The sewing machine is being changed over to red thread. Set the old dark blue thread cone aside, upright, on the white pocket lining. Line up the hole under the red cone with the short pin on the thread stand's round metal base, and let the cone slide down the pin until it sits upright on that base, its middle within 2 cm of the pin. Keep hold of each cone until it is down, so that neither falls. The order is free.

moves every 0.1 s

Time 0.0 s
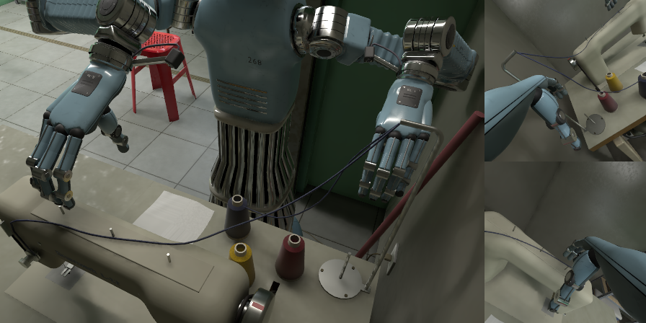C542 R445600354500600500457500410108t516523626i525655627m507655627r489656622l472656603e406570440 L564613370500600500543500590108t516477626i525345627m506345627r489344622l472344603e629606447

Rt500501500i500499500m500499500r500499500l500499501
R504502503t500508502i500488500m500488500r500488500l501493503
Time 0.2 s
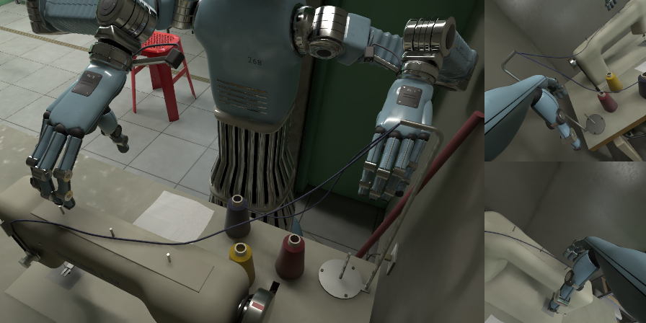C542 R445600355500600500457500410108t516524626i525654627m507654627r489655622l472655604e406570440 L564613370500600500543500590108t516477626i525345627m506345627r489344622l472344603e629606447

R512506507499500501500t500510502i500488500l500491503
R523511512498501501500t500510500i500488500m500488500r500488500l500488501
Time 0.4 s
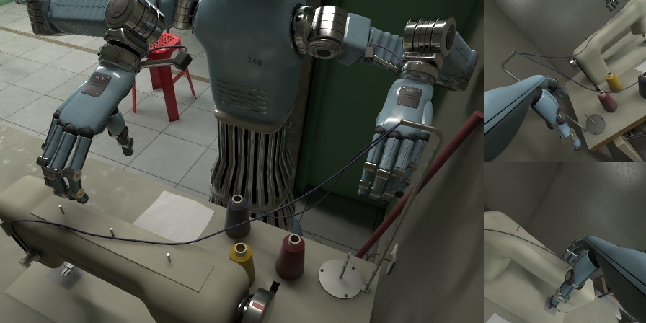C542 R447602356499600499457499410099t516529628i525645627m506645627r489646622l473648607e407570440 L564614370500600500543500590108t516477626i525345627m506345627r489344622l472344603e629606447

R534517517497502502500t500512500i500490500m500490500r500490500l500490499 L500499501
R539521520497502502500t500510500i500495500m500495500r500495500l500496499
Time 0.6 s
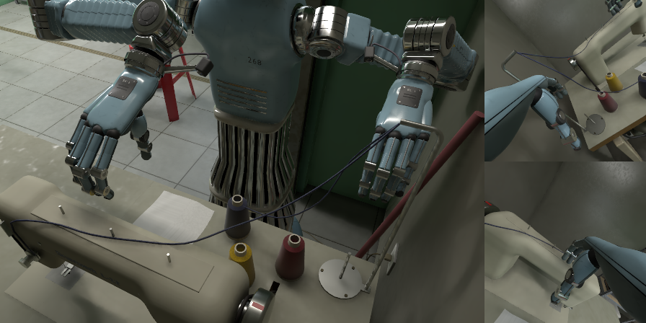C542 R454605359498600497456496410088t516535629i525639627m506639627r489640622l473641607e409571437 L564613370500600500543500590108t516477626i525345627m506345627r489344622l472344603e629606447

R541524521497501502500i500501500m500501500r500496500l500498500
R541527522497500503500t500500498i500497500m500499500e525496479
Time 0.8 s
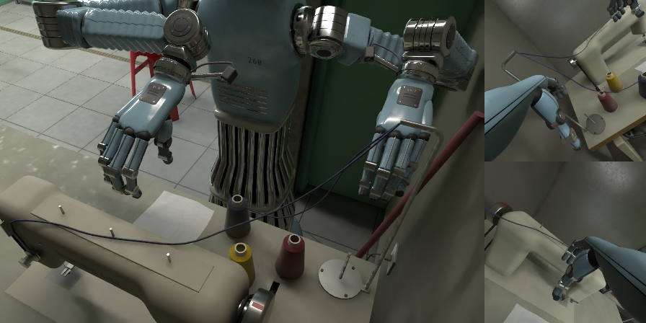C542 R466612365496600493455492411081t516541628i525638627m506639627r489637622l473640606e413573432 L564613370500600500543500590108t516477626i525345627m506345627r489344622l472344603e629606447

R540529522496500503500i500497500m500497500e528485480
R539530521496500503500t500502500i500498500m500499500l500499500e537482478
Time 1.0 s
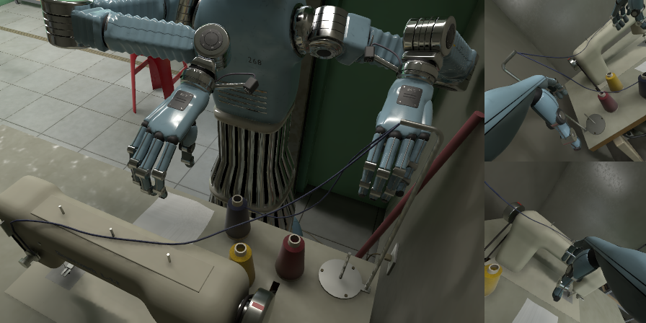C542 R472617369494599490455489411080t516539627i525635627m506637627r489636622l473639606e419570428 L564613370500600500543500590108t516477626i525345627m506345627r489344622l472344603e629606447

R538531520496500503500t500510501i500496501m500497500e544481476
R538530520497500503500t500502500i500498500m500499500e552485477
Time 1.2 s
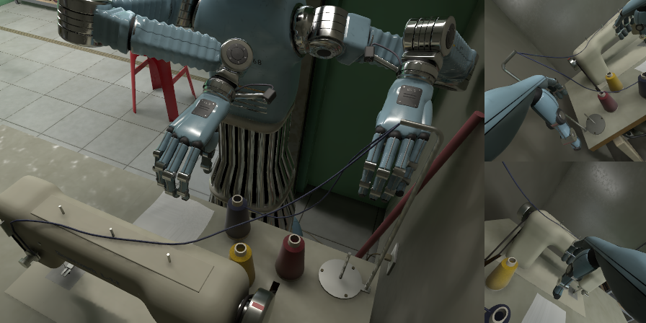C542 R481624373491599487455484412076t516543628i525635628m506636627r489636622l473638606e429566423 L564613370500600500543500590108t516477626i525345627m506345627r489344622l472344603e629606447

R540528519497501503500t500505500i500495500m500496500e561488478
R539525518497501502500t500498500i500502500m501500500e563490483
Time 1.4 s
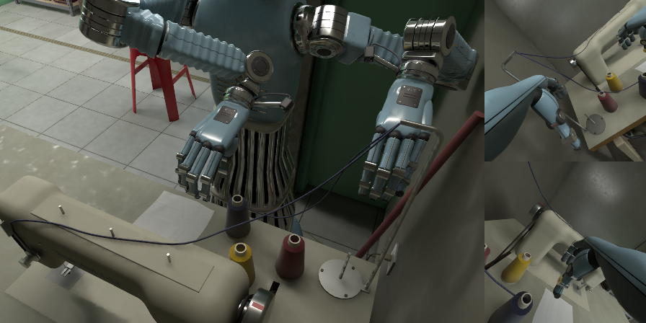C542 R492632378488598483455480413070t516545628i525631628m506634627r489636622l473638606e443563418 L564613370500600500543500590108t516477626i525345627m506345627r489344622l472344603e629605447

R536523516497501502500i500503500m500501500e561493489
R526517512498501502500e549496495
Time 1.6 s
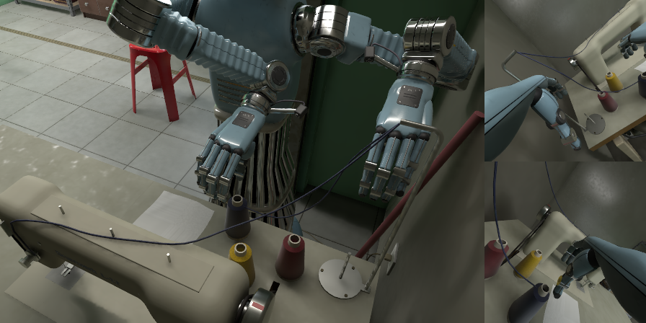C542 R499637381486597481455477414074t516544628i525634628m507635627r489636622l473638606e457562415 L564614370500600500543500590108t516477626i525345627m506345627r489344622l472344603e629605447

R516510507499500501500e530496499
R508504504
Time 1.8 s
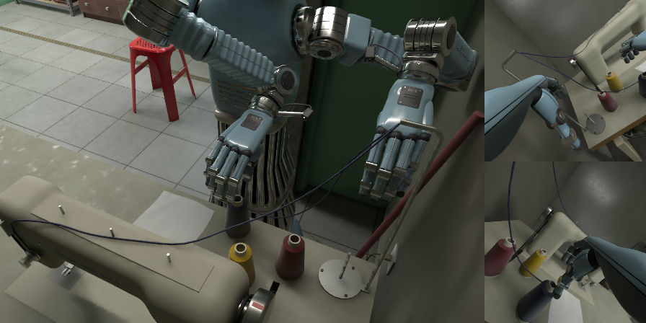C542 R501638382485597480455476414075t516543628i525635628m506635627r489636622l473638606e464561415 L564614370500600500543500591108t516477626i525345627m506345627r489344622l472344603e629606447

hold
hold
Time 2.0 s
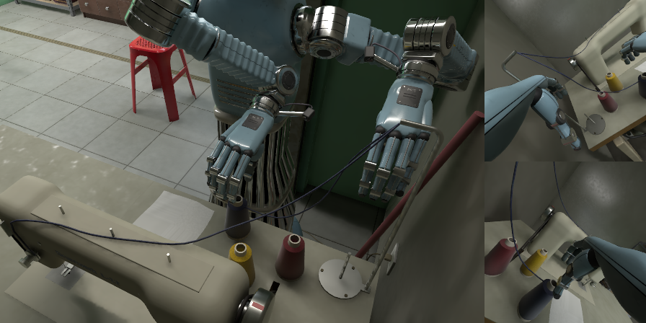C542 R502639383486597480455476414075t516543628i525635628m506635627r489636622l473638606e465561415 L564613370500600500543500590108t516477626i525345627m506345627r489344622l472344603e629606447

R499501500500500500500i500499500m500499500r500499500l500499500
R500507501t500504500i500496500m500495500r500495500l500495500e506498500
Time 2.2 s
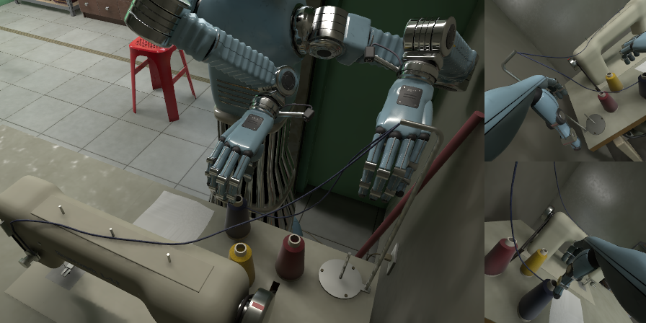C542 R502639383486597480455476414074t516543628i525634628m506635627r489635622l473637606e465562415 L564613370500600500543500590108t516477626i525345627m506345627r489344622l472344603e629606447

R500515501e515498501
R500525500t500504500i500495500m500495500r500495500l500496500
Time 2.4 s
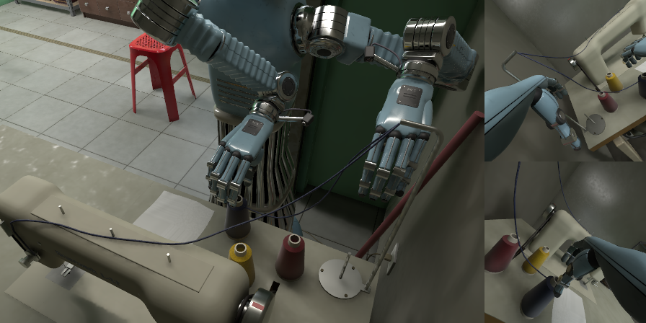C542 R502642383485597480455476414069t516546628i525632628m506631627r489632622l473634606e469561415 L564613370500600500543501590108t516477626i525345627m506345627r489344622l472344603e629606447

R499534500t500504500i500495500m500495500r500495500l500496500 L499500500
R499534500t500504500i500495500m500495500r500495500l500496500e505529494
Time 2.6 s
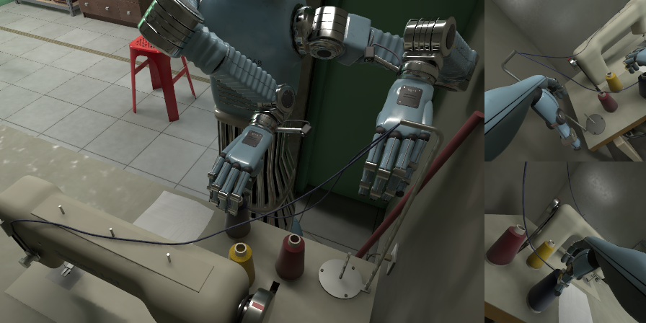C542 R502651382485597480455476414062t516549628i525628628m506627627r489628622l473631606e471566414 L564613370500600500543500590108t516477626i525345627m506345627r489344622l472344603e629606447

R499530501t500504500i500495500m500495500r500495500l500496500e497534494
R499521501t500504500i500495500m500495500r500495500l500496500e494529496
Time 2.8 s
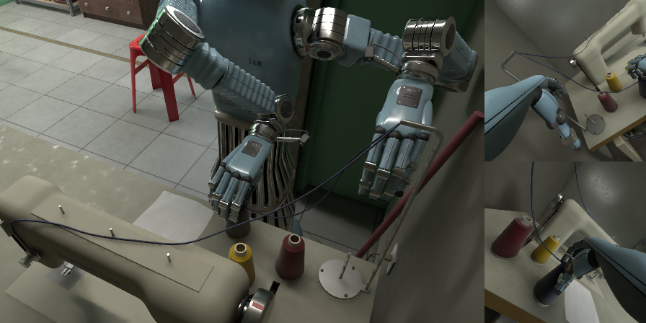C542 R502658383485597480455476414057t516551628i525625628m506624627r489625622l473628606e471573413 L564613370500600500543500590108t516477626i525345627m506345627r489344622l472344603e629606447

R500513501t500504500i500495500m500495500r500495500l500496500e495517498
R500506501t500504500i500495500m500495500r500495500l500496500e497508499
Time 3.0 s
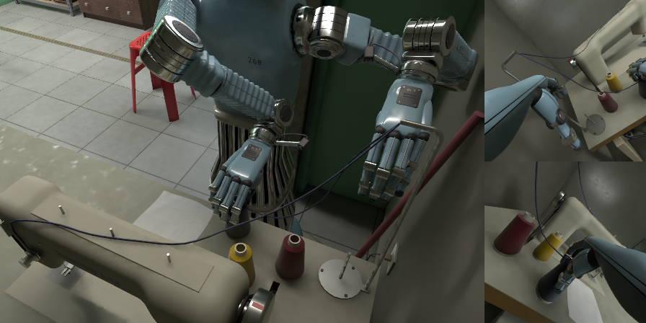C542 R502660383485597480455476414051t516554628i525621628m506621627r489622622l473625606e470578412 L564613370500600500543501590108t516477626i525345627m506345627r489344622l472344603e629606447

Rt500504500i500495500m500495500r500495500l500496500
Rt500499500i500495500m500501500r500495500l500496500
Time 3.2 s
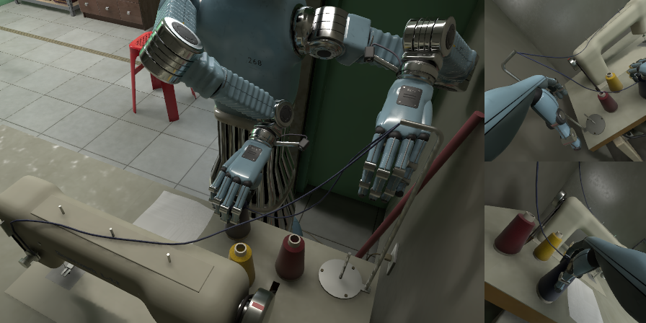C542 R502660383486597480455476414048t516555628i525618628m506620627r489619622l473623606e470578412 L564613370500600500543500590108t516477626i525345627m506345627r489344622l472344603e629606447

Ri500495500m500501500r500495500l500495500
Rt500501500i500500499m500499500l500495500
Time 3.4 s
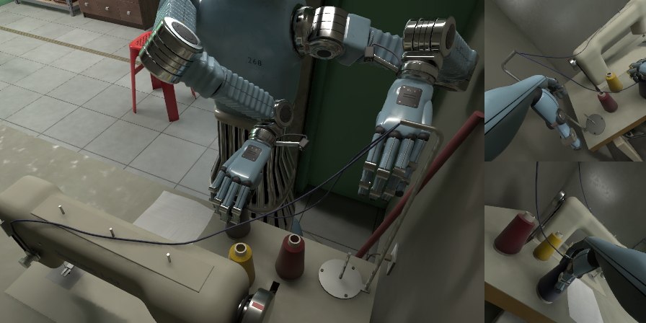C542 R502660383486597480455476414049t516553628i525617628m506621627r489616622l473620606e470578412 L564613370500600500543500590108t516477626i525345627m506345627r489344622l472344603e629606447

Rt500505500i500499500m500497500l500496500
Rt500509500i500497500m500496500
Ri499495500
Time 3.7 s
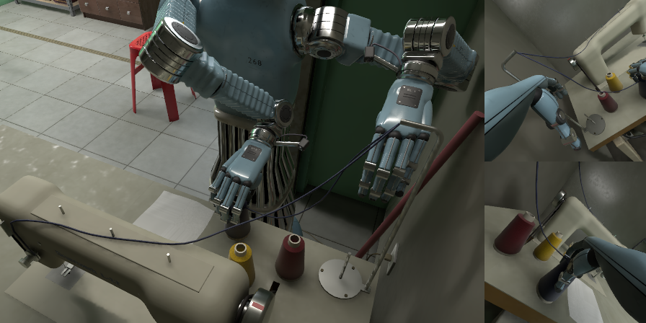C542 R502660383486597480455476414047t516555628i525618627m506620627r489615622l473617606e470578412 L564613370500600500543500590108t516477626i525345627m506345627r489344622l472344603e629606447

R499499501t500508499i499494499m500496499r500499500l500499500
R495493501500501500500m500495499
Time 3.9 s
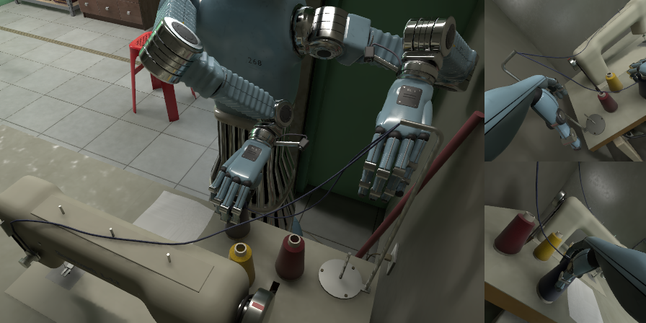C542 R502660383486597480455476414046t516556628i525617628m506620628r489615622l472617606e470578412 L564613370500600500543500590108t516477626i525345627m506345627r489344622l472344603e629606447

R490486501500502500500e497482502
R479480503500503500500t501507500r500499500e491472503
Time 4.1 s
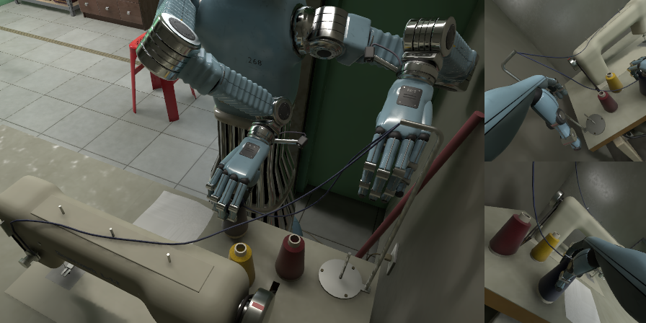C542 R501658383485597481454476414045t516557627i525617627m506620627r489614622l472616606e469575413 L564613370500600500543500590108t516477626i525345627m506345627r489344622l472344603e629605447

R467478504500505500500e480472504
R458486505500506500500
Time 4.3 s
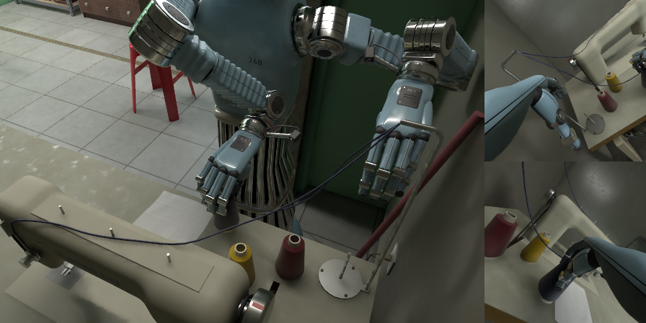C542 R493652384485597481451476416045t516557628i525617627m506620627r489614622l472616606e464569413 L564614370499600500543500590108t516477626i525345627m506345627r489344622l472344603e629606447

R453494505500506500500
R452502505500505500500 L500500501
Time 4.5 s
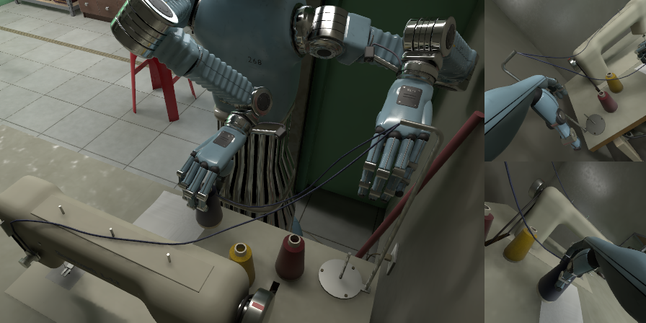C542 R485651384485597481448476418045t516557628i525617627m506620627r489614622l472616606e457566414 L564613370499600500543500590108t516477626i525345627m506345627r489344622l472344603e629606447

R453506505500505501500e481490506
R458507505500505501500e485488505
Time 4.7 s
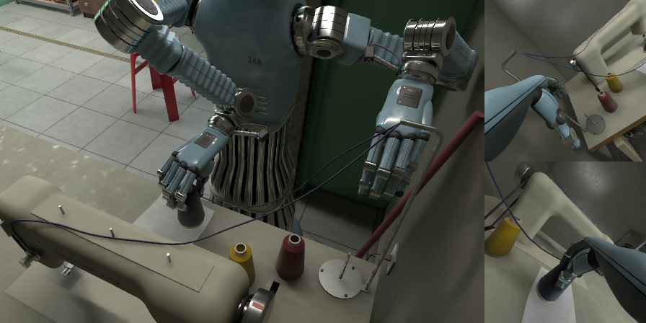C542 R472653386484597482444476420045t516557628i525617627m506620627r489614622l472616606e452564416 L564614370500600500543500590108t516477626i525345627m506345627r489344622l472344603e629606447

R465505503500505501500e484495505
R476504503e487499503 Le500499500
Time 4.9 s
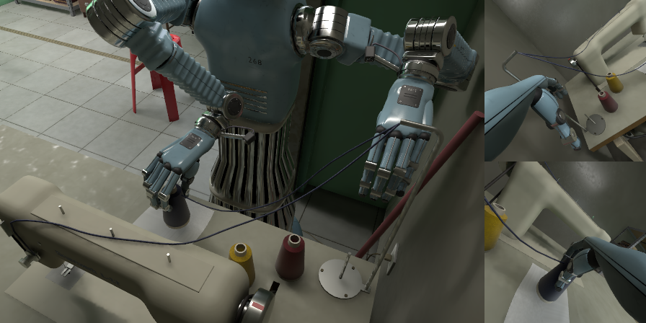C542 R464654386483597482442476422045t516557628i525617627m506620627r489614622l472616606e448562417 L564613370500600500543501590108t516477626i525345627m506345627r489344622l472344603e629606447

R486504502501502500500e492500502
hold
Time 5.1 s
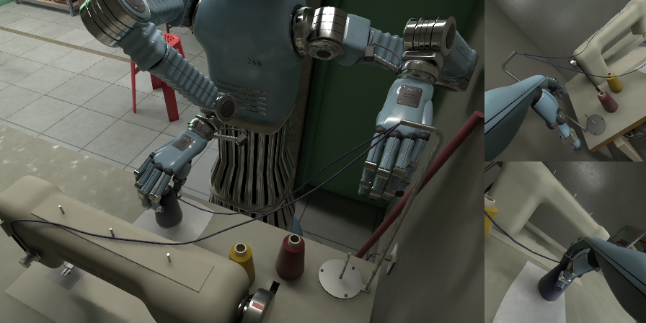C542 R461654386483597483441476423045t516557628i525617627m506620627r489614622l472616606e446562417 L564613370500600500543501590108t516477626i525345627m506345627r489344622l472344603e629606447

R499501501
hold
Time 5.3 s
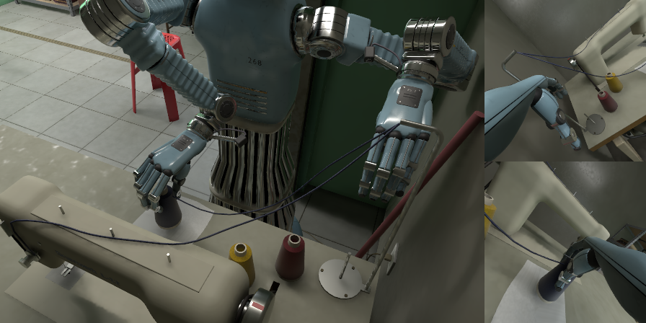C542 R461655387483597484440476423045t516557628i525617627m506620627r489614622l472616606e446562417 L564614370500600500543500590108t516477626i525345627m506345627r489344622l472344603e629606447

hold
hold
hold
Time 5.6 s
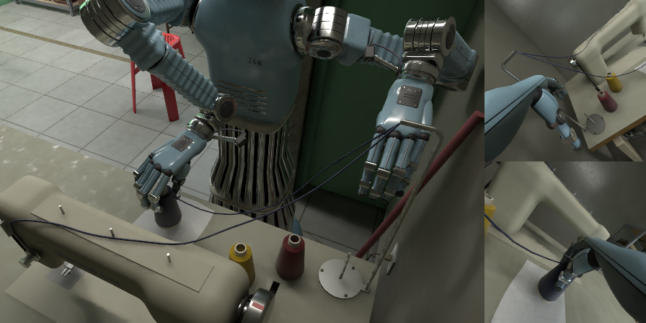C542 R461655387483597484440476423045t516557628i525617627m506620627r489614622l472616606e446562417 L564613370500600500543500590108t516477626i525345627m506345627r489344622l472344603e629606447

R500506500
R499512500
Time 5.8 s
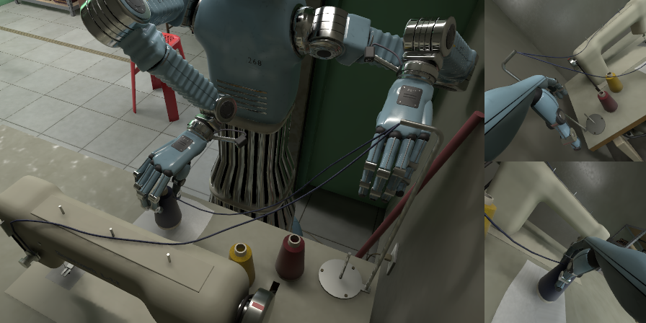C542 R461656386482597484440476423045t516557628i525617627m506620627r489614622l472616606e446563417 L564613370500600500543500590108t516477626i525345627m506345627r489344622l472344603e629606447

R499512501
R500508501
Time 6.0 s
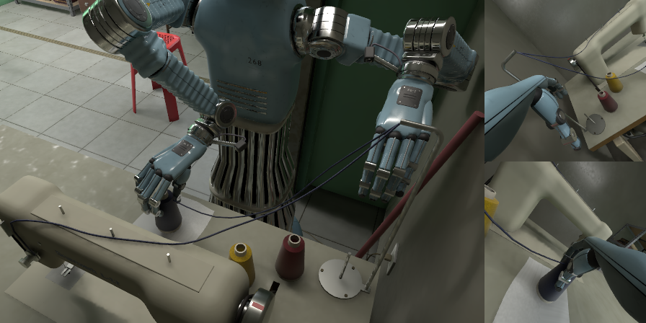C542 R460658386482597484440476423045t516557628i525617627m506620627r489614622l472616606e447566416 L564614370500600500543500590108t516477626i525345627m506345627r489344622l472344603e629606447

R500504501
hold
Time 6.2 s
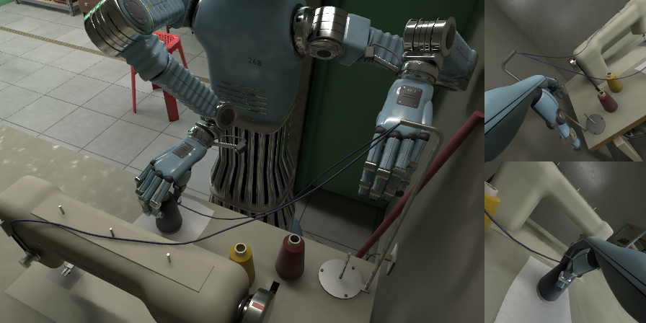C542 R461660386482597483441476423045t516557628i525617627m506620627r489614622l472616606e447567416 L564613370500600500543500590108t516477626i525345627m506345627r489344622l472344603e629606447

hold
Rt500503500i500497500m500497500
R500499500t500499500i500500501m500499500
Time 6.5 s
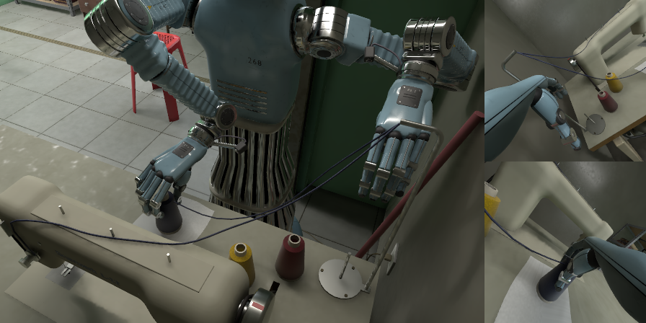C542 R461660387482597483441476423046t516557628i525617627m506620627r489614622l472616606e447567416 L564613370500600500543500590108t516477626i525345627m506345627r489344622l472344603e629606447

Rt500498500i500502500m500502500r500502500l500502500
R499499500t500496500i500504500m500504500r500505500l500505500
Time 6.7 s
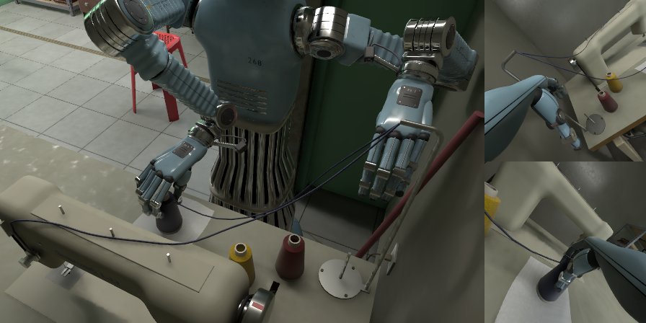C542 R461659386482597484440476423048t516555628i525618628m506621628r489614622l472617606e447567416 L564613370500600500543500590108t516477626i525345627m506345627r489344622l472344603e629606447

R499497501t500490500i500514499m500511500r500516500l500517500
R500494501t500480499i500521500m500518500r500520501l501521500
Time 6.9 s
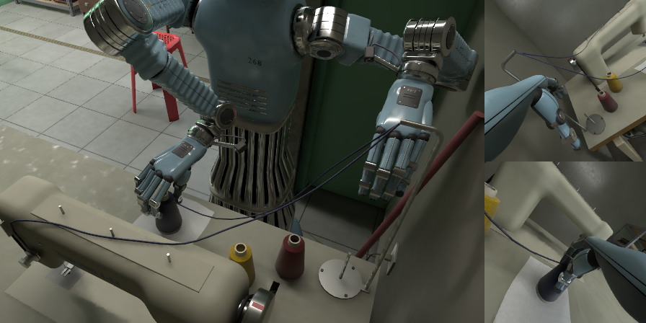C542 R460659387482597484440476423057t516551628i525624628m506626628r489621623l472624607e447566416 L564613370500600500543500590108t516477626i525345627m506345627r489344622l472344603e629606447

R500487500t500486499i500516499m500514499r500519500
R500480500t500494499m500507499
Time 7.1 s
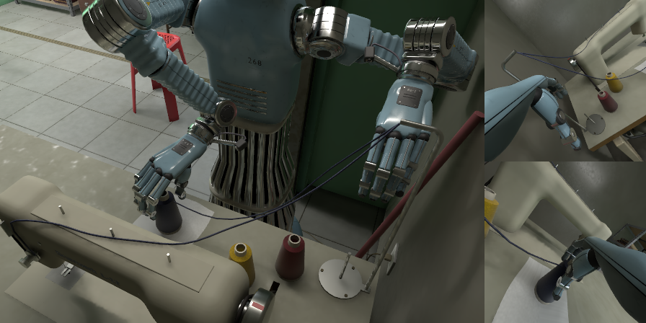C542 R461656387482597484440476423083t516539627i525638628m506638628r489636623l473638607e446564417 L564614370500600500543500590108t516477626i525345627m506345627r489344622l472344603e629606447

R501468501i500501500l499504500
R502457503
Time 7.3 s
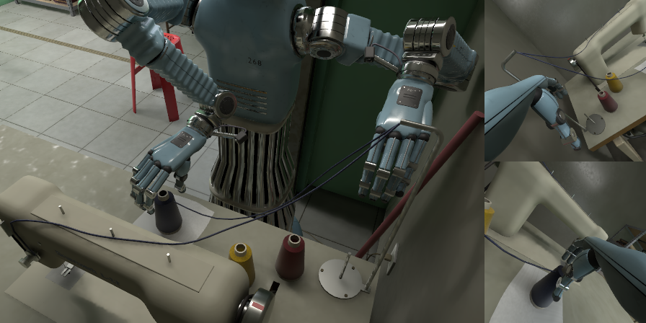C542 R461650387483597483440476423084t516539627i525640627m506639627r489640623l473640606e445558419 L564614370500600500543500590108t516477626i525345627m506345627r489344622l472344603e629606447

R505453506
R509456509l500501500
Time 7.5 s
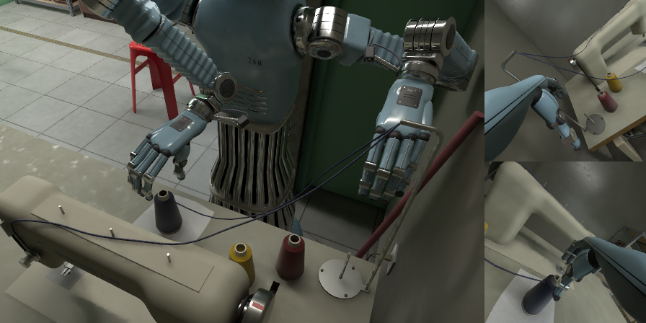C542 R462639388483597483440476423083t516540627i525639627m506639627r489640623l472642606e444549423 L564614370500600500543500590108t516477626i525345627m506345627r489344622l472344603e629606447

R509467508
R506479506
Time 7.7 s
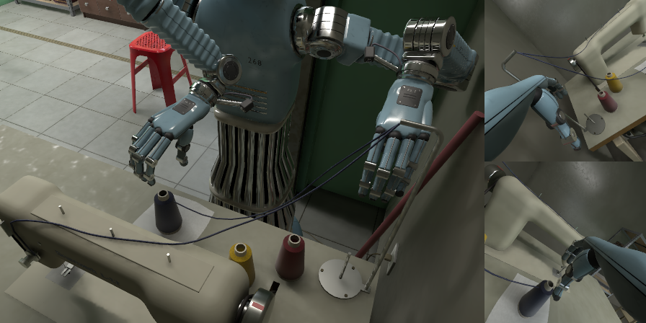C542 R464633389483597483441476423083t516540627i525639627m506639627r489640623l472643606e444543426 L564613370500600500543500590108t516477626i525345627m506345627r489344622l472344603e629606447

R502490503
hold
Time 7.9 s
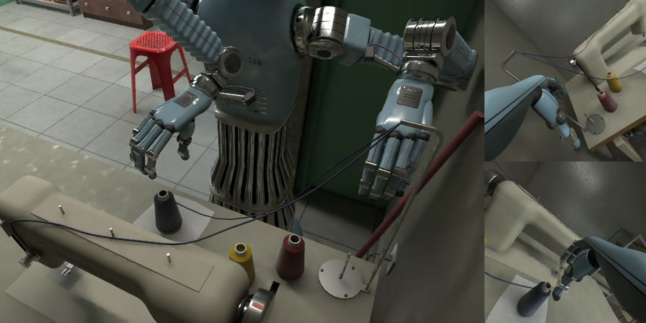C542 R465629390483597483440476423083t516540627i525639627m506639627r489640623l472643606e444541428 L564614370500600500543500590108t516477626i525345627m506345627r489344622l472344603e629606447

hold
L498504500499502502500t500495500i500506500m500506500r500506500l500503503
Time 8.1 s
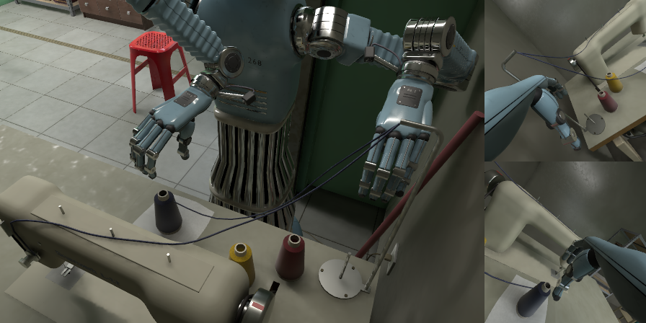C542 R465629390483597484440476423083t516540627i525639627m506639627r489640623l472643606e444541428 L564613370500600500543500590108t516477626i525345627m506345627r489344622l472344603e629606447

L496510499498504504500t500491502i500512500m500512500r500512500l500509503
L493518498497506506500t500490501i500512500m500512500r500512500
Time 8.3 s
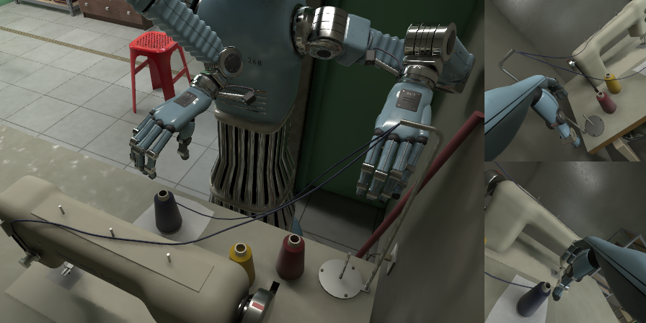C542 R465629390483597484440476423083t516540627i525639627m506639627r489640623l472643606e444541427 L563616370497600498545503589104t516473627i525352628m506351627r489351622l472349607e628609449

L489523496497507509500t500490500i500512500m500512500r500512500l500512500
L482526492499504512500t500490501i500500501m500499500r500505500l500505499
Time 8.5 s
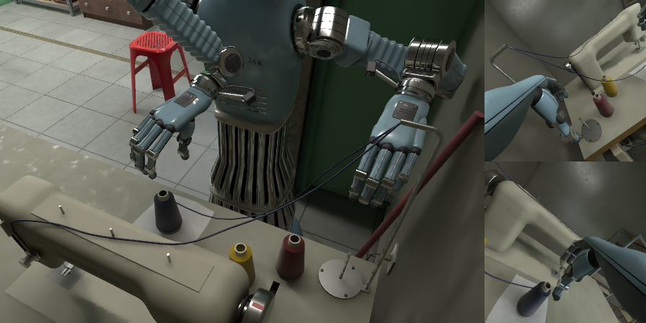C542 R465629390483597484440476423083t516540627i525639627m506639627r489640623l472643606e444541427 L560621369490599496550508586090t516466628i525359627m506359627r489359622l472356607e627615452

L477527488503501515500t500496500i500501501m500500501r500504500l500503499
L475526485504499516500t500501498i500504500m500505500r500504500l500502499
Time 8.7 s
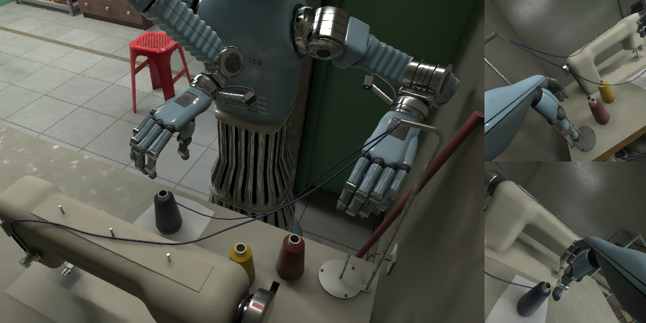C542 R465629390483597484440476423083t516540627i525639627m506639627r489640623l472643606e444541427 L556625367482598497550511586088t516463630i525359628m506358627r489361622l472359606e624621452

R500500500 L476526484504497515500t500494498i500503499m500505499l500503500
L479524485501494512500i500503499m500504499r500502500
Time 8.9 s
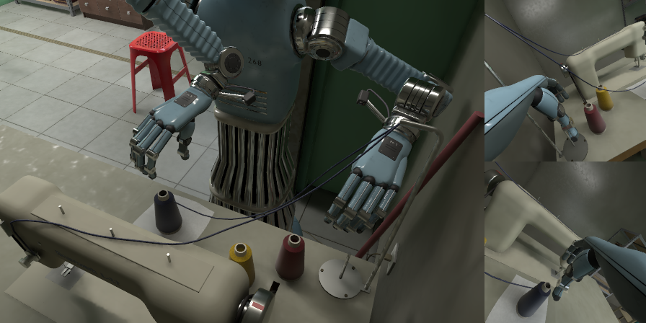C542 R465629390482597484440476423083t516540627i525639627m506639627r489640623l472643606e444541427 L549632363468595501547515587083t516463627i525363628m506363627r489364622l472361606e622626450

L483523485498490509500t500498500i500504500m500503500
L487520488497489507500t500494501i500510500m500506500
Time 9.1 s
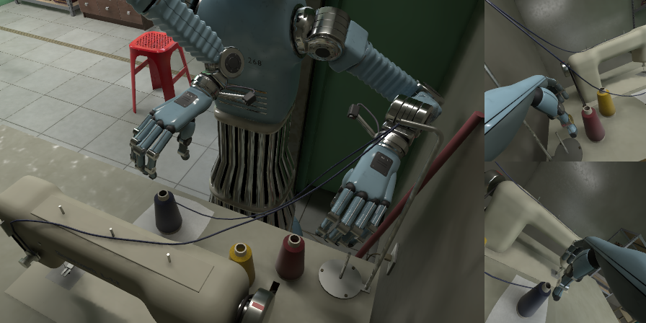C542 R465629390482597484440476423083t516540627i525639627m506639627r489640623l472643606e444541427 L545638359461592498540519590077t516457627i525364627m506364627r489364622l472362606e618632450

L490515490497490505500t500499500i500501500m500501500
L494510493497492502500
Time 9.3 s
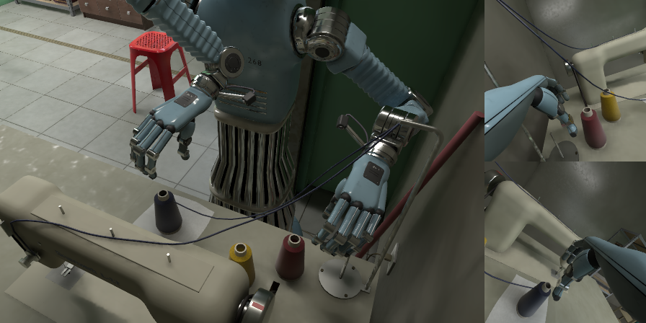C542 R465629390482597484440476423083t516540627i525639627m506639627r489640623l472643606e444541427 L543641356458590493532522592070t516455628i525369627m506367627r489364622l472362606e613638451

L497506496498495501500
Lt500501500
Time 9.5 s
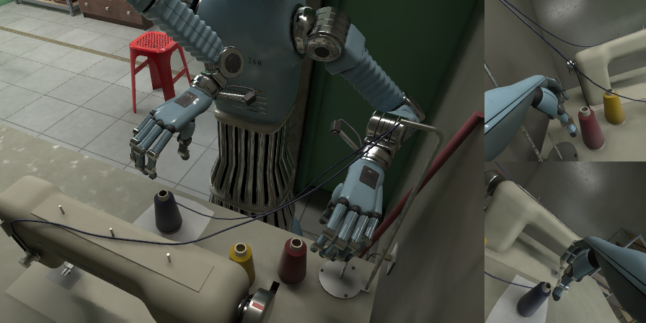C542 R465629390482597484440476423083t516540627i525639627m506639627r489640623l472643606e444541427 L542642355458590489528524593074t516456628i525365627m506365627r489364622l472362606e611641452

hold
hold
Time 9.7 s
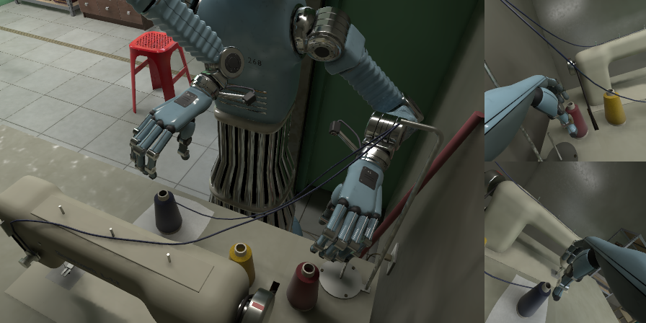C542 R465629390482597484440476423083t516540627i525639627m506639627r489640623l472643606e444541427 L542643355457590489528524593075t516457628i525365627m506365627r489364622l472362606e611642452

L499496500499502498500
L498492500498504495500
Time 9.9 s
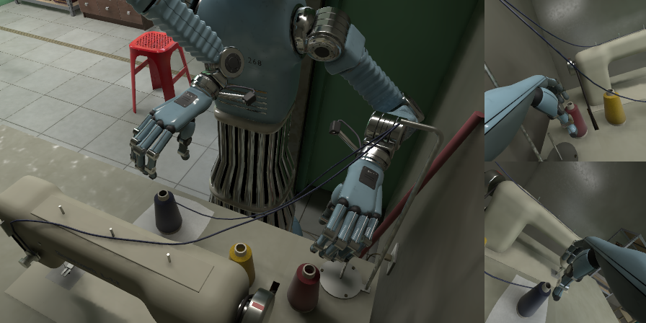C542 R465629390483597484440476423083t516540627i525639627m506639627r489640623l472643606e444541427 L542642355458590489529524593075t516457628i525365627m506365627r489364622l472362606e611641451

L498487500496507492500
L498484501495510490500
